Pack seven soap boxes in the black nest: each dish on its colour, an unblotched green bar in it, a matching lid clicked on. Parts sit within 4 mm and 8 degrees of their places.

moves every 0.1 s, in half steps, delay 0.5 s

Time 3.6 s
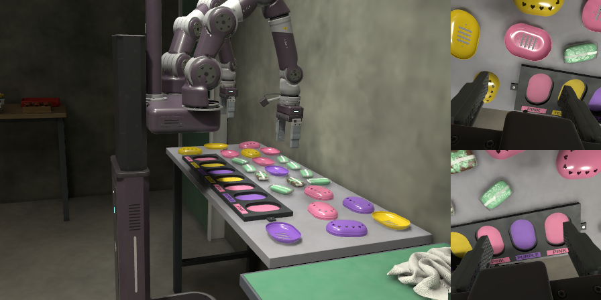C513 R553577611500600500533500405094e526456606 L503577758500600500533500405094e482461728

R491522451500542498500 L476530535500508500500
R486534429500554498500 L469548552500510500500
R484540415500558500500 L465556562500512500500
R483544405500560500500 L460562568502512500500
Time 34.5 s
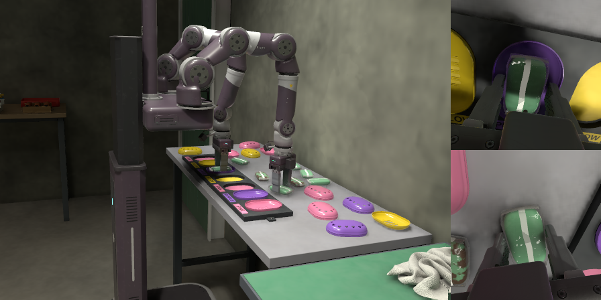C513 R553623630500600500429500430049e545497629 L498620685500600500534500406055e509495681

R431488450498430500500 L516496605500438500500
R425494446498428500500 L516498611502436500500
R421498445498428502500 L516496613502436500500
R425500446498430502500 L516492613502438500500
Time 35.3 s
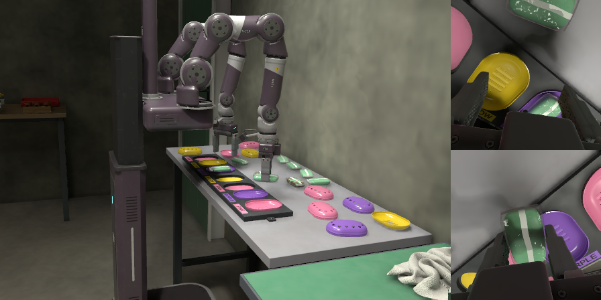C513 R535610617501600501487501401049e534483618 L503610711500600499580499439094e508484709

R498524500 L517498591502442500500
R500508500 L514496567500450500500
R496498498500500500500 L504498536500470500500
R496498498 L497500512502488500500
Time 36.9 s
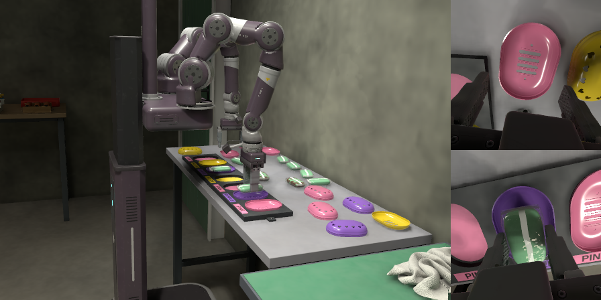C513 R523616609500600500533500405049e534489608 L509614757500600500598500521094e498488747

R498502500500500500506 L498502500
hold
hold
R500496500 L500494500
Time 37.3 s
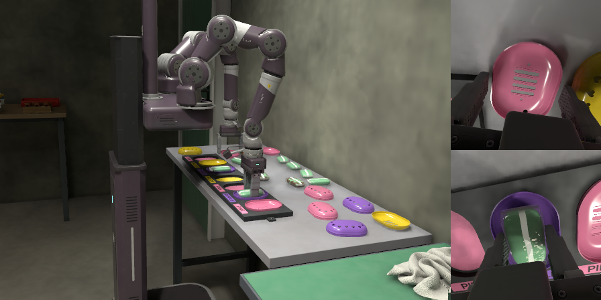C513 R524621609500600500533500406049e536495608 L508622760500600500597500522094e499496752

R500474500e478472505 L500472500500500498496
R500450498500502500500e480474503 L498448498500502498500e479456481
R510444499500512500500e478442505 L497440484500508500500
R530456498500524500518e480452505 L500448464500516500500
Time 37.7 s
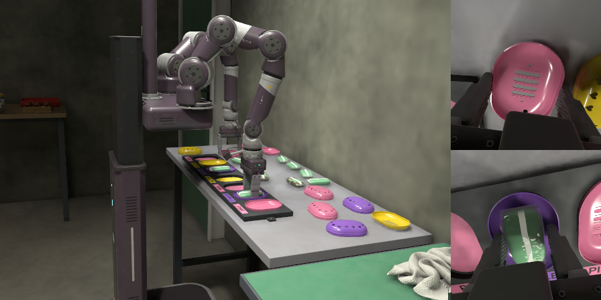C513 R524622609500600500533500406055e536496608 L508623760500600500597500522084e499497752

R560470495500538500500 L504464434500526502500
R584482495500546500535 L505478410500532502500
R599490494500552500500e532494500 L506486394500534500500e518484423
R603494494502552500500e548500497 L504492388500536500500e511490412
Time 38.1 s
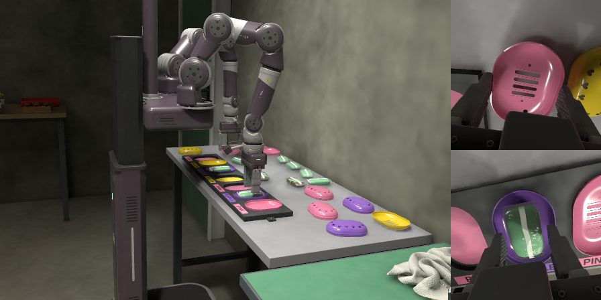C513 R525614610500600500531500405055e533487609 L508614759501600500598499520084e496490749

R603496494502552500500 L502496386498536500500e509496408
R605498494500552498500 L504498386500536500500e509500406
R607498494498552498500 L504500388500536500500
R606498496500552498500 L504500388500536500500
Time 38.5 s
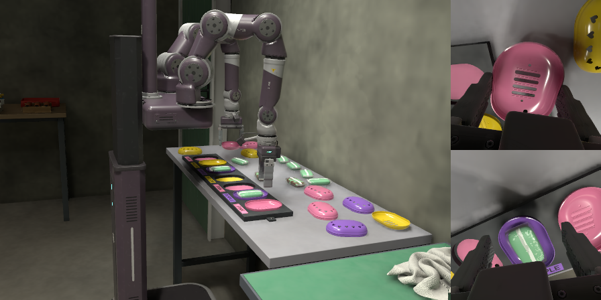C513 R538610609500600500505500400090e532483609 L509609745500600500600500502084e499484741

R604496496500552498500 L506498388500536500500
R603498494500552498500 L504498386500536502500
R605498494500552498500 L506498386500536500500
R604498496500552498500 L508498386498536500500
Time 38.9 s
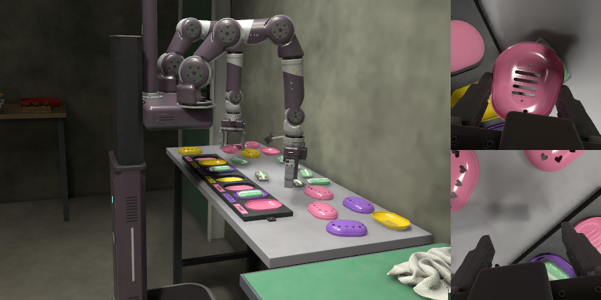C513 R560610607500600500467500406090e541484609 L510609722501600500597499477084e501483722

R602498496500552498500 L510502388498534500500
R598498498500552498500 L510504388500534500500
R580498499500546498500 L512502393500534500500
R556500499500538498500 L510500398500532500500
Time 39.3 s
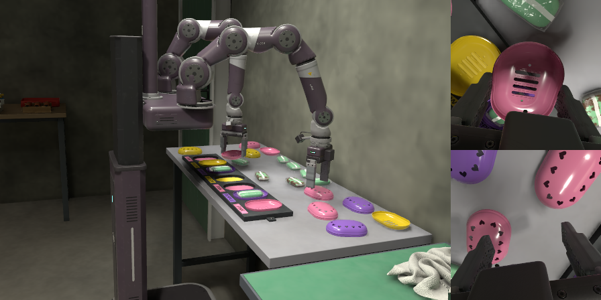C513 R585610606500600500431500428090e548493609 L511609696500600501586500450084e505483696

R532498500500526498500 L505498408498528498500
R512498501 L503498418498526500500
R500498500500502498500 L502498424498524500500
L503500418500526500500
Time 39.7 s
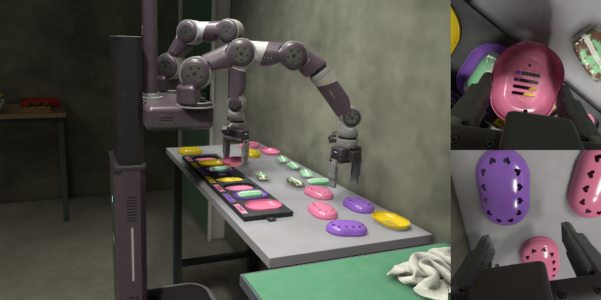C513 R604610605499600500411499454090e552503609 L513610676500600500574500432084e503484682

L505500404498530500500
L503500404498532500500
L503500420498530500500
L501508450498522500500
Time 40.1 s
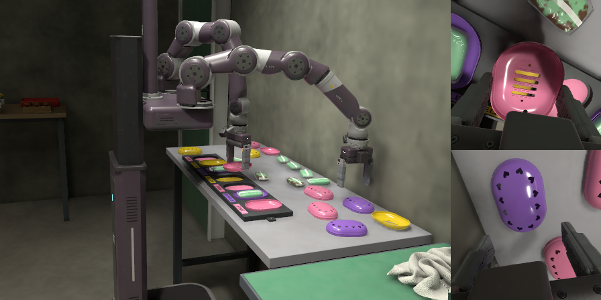C513 R610610605499600500405499468090e554511609 L514610657500600500558500419084e499486669

L499524480498512500500
L498528498
L500516502
hold
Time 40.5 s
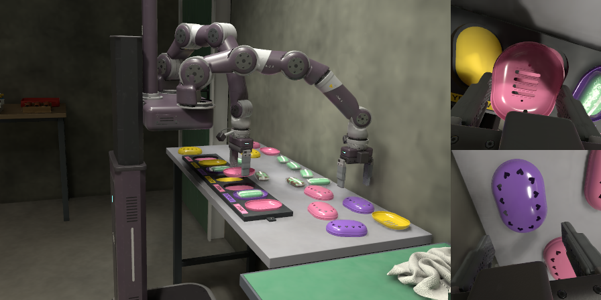C513 R610610604500600500405500468090e554511609 L515610639500600500540500408084e495489659

hold
hold
R498496502
hold
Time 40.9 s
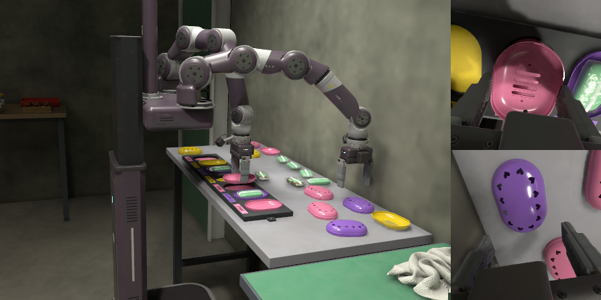C513 R610610605500600500405500468090e554511609 L516614634500600500533500405084e495494655

hold
R498496502
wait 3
R503518486
R510540472 L498502502
R510552469 L498514500
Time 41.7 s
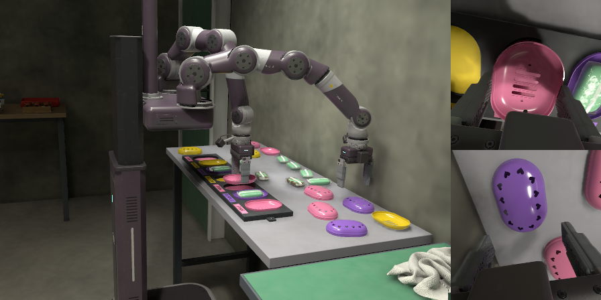C513 R610610605500600500405500468090e554511609 L516614634500600500533500406084e495494655

R507550476 L498526500500498500500
R503540488 L496528502
R498530498 L498522502
R498516502 L498514502
R498508502 L498506502
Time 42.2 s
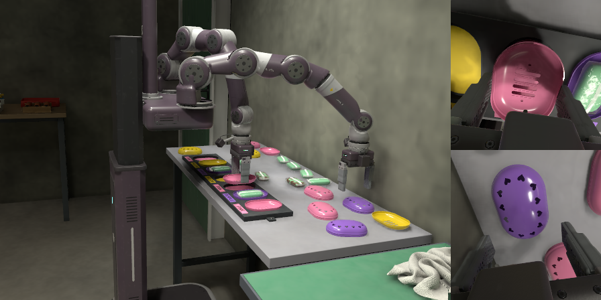C513 R611614602500600500405500468090e555516608 L516614634500600500533500406084e495494655

hold
hold
hold
R498498502500500500480 L498498502500500498510
